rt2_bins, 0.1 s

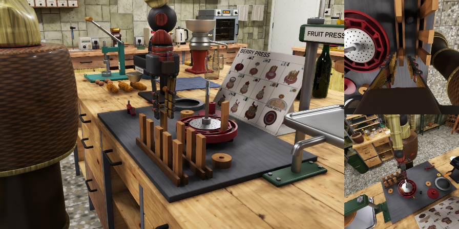R 393 -264 942, 0 1 -100, -99 14 0, 26. Base. Camera -98 -1048 1234, 53 79 -31, 83 -56 0

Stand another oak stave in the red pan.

0 128 128 128 128 128 128 255 128 128 128
